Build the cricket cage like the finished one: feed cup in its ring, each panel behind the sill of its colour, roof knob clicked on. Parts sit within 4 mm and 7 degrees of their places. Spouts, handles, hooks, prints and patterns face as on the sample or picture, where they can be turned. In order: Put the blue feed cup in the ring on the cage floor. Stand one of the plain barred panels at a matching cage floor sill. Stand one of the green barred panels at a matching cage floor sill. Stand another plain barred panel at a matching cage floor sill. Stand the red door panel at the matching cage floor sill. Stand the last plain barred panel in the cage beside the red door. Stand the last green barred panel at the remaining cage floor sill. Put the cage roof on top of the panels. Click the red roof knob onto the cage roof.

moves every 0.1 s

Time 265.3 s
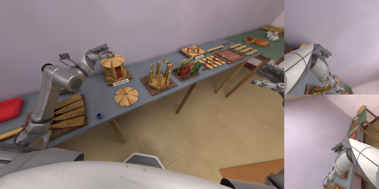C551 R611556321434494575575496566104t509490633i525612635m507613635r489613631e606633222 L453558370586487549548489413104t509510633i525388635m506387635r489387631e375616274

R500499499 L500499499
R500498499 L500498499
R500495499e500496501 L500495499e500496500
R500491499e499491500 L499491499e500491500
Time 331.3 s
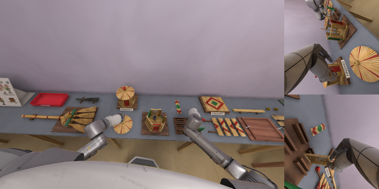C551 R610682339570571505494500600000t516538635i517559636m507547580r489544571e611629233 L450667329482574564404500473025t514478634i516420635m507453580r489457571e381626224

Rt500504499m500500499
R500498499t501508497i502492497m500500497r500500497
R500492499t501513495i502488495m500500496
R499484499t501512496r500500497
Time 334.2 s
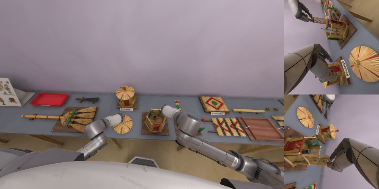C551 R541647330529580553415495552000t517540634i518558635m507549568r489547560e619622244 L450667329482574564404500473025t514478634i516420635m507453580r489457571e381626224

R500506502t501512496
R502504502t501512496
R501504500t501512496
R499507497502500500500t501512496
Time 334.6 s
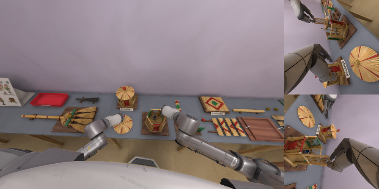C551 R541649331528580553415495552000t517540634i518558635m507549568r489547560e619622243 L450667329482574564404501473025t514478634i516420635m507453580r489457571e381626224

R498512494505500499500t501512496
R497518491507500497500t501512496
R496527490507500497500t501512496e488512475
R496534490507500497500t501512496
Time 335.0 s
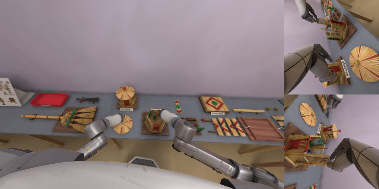C551 R540657328531574560415494552000t517540634i518558635m507549568r489547560e615626235 L450667329482574564404501473025t514478634i516420635m507453580r489457571e381626224

R498538494t501512496
R499538496t501512496
R500533498501500500500t501512496
R500527498t500509497i501491497
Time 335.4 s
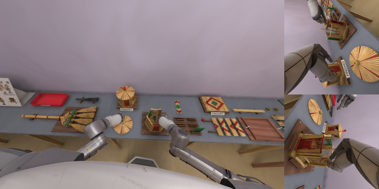C551 R540671327532571562415493552000t517540634i518558635m507549568r489547560e609631226 L451667329482574564404501473025t514478634i516420635m507453580r489457571e381626224

R501517499t500503499i500497499
R500509499t500499500i500501500
hold
Rt500499500
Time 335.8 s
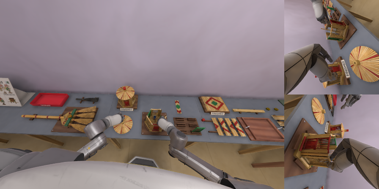C551 R540678327532571563415493552000t517538634i518560636m507549568r489547560e607632224 L451667329482574564404501473025t514478634i516420635m507453580r489457571e381626224

Rt500499500i500501500
Rt500497500i500503500
Rt499495500i499508500m500499503r500499503
R501494499i499506500m500498505r500497506
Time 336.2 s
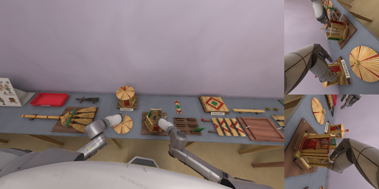C551 R540677327532571563415493552003t516536634i518561636m507549568r489547560e607632224 L451667329482574564404501473025t514478634i516420635m507453580r489457571e381626224

R501487499t500498500m500499508r500497507
R509482498500503500500t500501500r500498507
R521481496500507500500m499501504e512493496
R532484494499512500500m499500502r500500503e510493489
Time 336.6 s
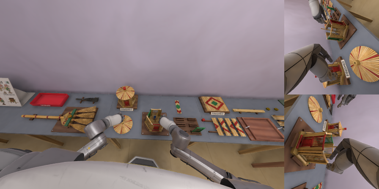C551 R544671326535571561417493555007t516534634i517567636m507547576r489543570e611630224 L451667329482574564404501473025t514478634i516420635m507453580r489457571e381626224

R537489494498516500500m500500502
R539493493498519500500m500500502r500500501
R539496493499520500500m500500502
R540498494499521500500m500500502
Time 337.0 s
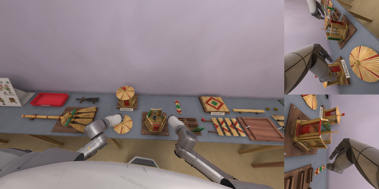C551 R560668324548573549433494574007t516534634i517566636m507547578r489544571e611629217 L450667329482574564404501473025t514478634i516420635m507453580r489457571e381626225

R541499494498521500500m500500502e495502487
R541501494498520500500e496502490
R541503494498520500500e494502491
R540505494498520500500e493504493
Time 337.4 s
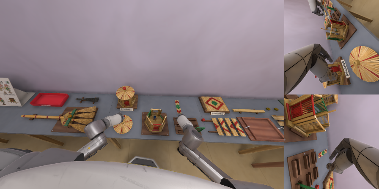C551 R578668321558575531457496590006t516534634i517566636m507547580r489543571e609630212 L450667329482574564404501473025t514478634i516420635m507453580r489457571e381626225

R540506493498520500500e492504495
R541507494498520500500e492505496
R540508494498520500500e492504499
R540510494498520500500e494504501
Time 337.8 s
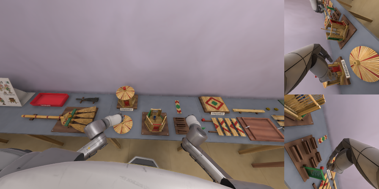C551 R595672318564576512484498599006t516534634i517566636m507547580r489543571e607631211 L450667329482574564404501473025t514478634i516420635m507453580r489457571e381626225

R541509494499518500500
R535508495499513500500
R525506495499507500500
R514503496500503500500
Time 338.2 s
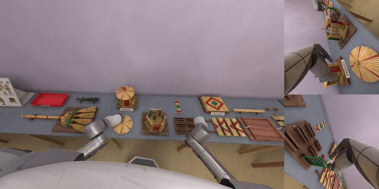C551 R609675316564577498503500600006t516534634i517566636m507547580r489543571e606631210 L450667329482574564404500473025t514478634i516420635m507453580r489457571e381626224

R506501498
hold
hold
hold
hold
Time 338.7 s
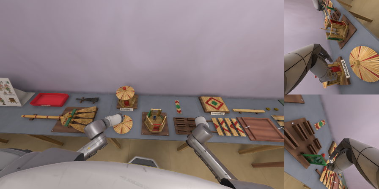C551 R611676316564577498504500600006t516534634i517566636m507547580r489543571e607631210 L450667329482574564404500473025t514478634i516420635m507453580r489457571e381626225

R499504498
R499510498
R499513498
R499514499499500500500t500501500i500498500
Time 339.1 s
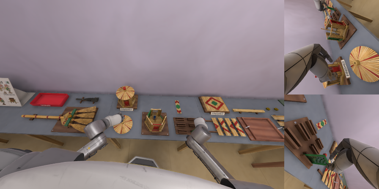C551 R610680315564577497504500600006t516534634i517566636m507547580r489543571e606632210 L450667329482574564404500473025t514478634i516420635m507453580r489457571e381626225

R499510499t500504500i500495500
R499504500
R500501499t501504500i501494500
Rt501504500i501494500
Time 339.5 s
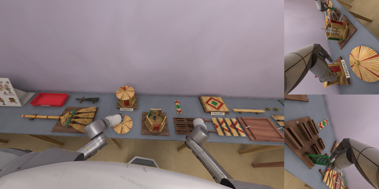C551 R610682315564577497504501600000t517538634i517561636m507547580r489543571e605632210 L450667329482574564404500473025t514478634i516420635m507453580r489457571e381626224

Ri501494500
Rt500501500i500497499
R500498499t500506498i501493497m500500498r500500499 L500501499t500499500i500501500
R500492499501500500500t501511496i502489495m500500496r500500497 L501506500500499501500t500496500i500505500r500500499
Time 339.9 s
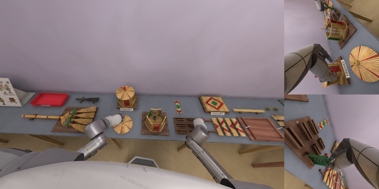C551 R610682315564577497504501600000t516537635i518557636m507547580r489543571e605632210 L450667329482574564404500473025t514478634i516420635m507453580r489457571e381626225

R499483500t502516494i502490495e506496500 L502514501501497501500t500499500i500501500r499500500
R495472501501497500500t502517494i502490495m500500497r500500497e511494501 L504527503502492501500r499500500
R491465502500493500500t501516495i502486495m500500497r500500497 L505539505503487501500r500500501
R487468503499487500500t501513496m500500497r500500497 L506545506503485501500t500501500
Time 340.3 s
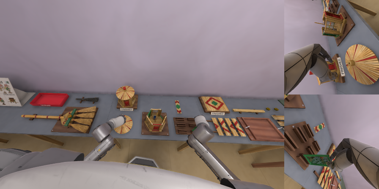C551 R608672316564577501499500600000t517541633i518559636m507547575r489544567e609630210 L452678331474573564407500463023t514476634i516421635m507453580r489457571e395633219

R484476505499483501500t501513497i503484495m500500497r500500497 L507544506503485502500
R482482506499481502500t501513496m500500497r500501497 L505534504502489502500
R481485507499481502500t501514496m500500497r500501497 L503521502501494501500
R479487507499480501500t501514495m500500497r500501497 L500510500
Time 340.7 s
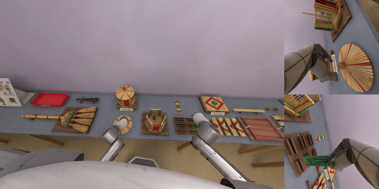C551 R599663320560578518470501595000t517540634i519558636m507547571r489545563e616624211 L453693333463571560414499448024t514477634i516421635m507453580r489457572e417640213

R478487507499480501500t501514495m500500497r500501498
R478488506499480502500
R479489506499480502500t501514496m500501498r500501499
R480490507499480502500
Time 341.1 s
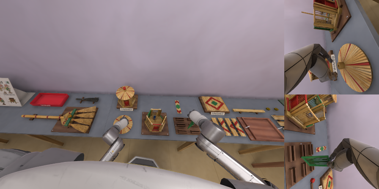C551 R591658324552579533444502583000t517540634i519558636m507548568r489546561e626617214 L453693333463571560414499448024t514477634i516421635m507453580r489457572e418640213

R480491508499480502500e524475517
R479491508499480502500
R479491508499480502500
R479491508499480502500
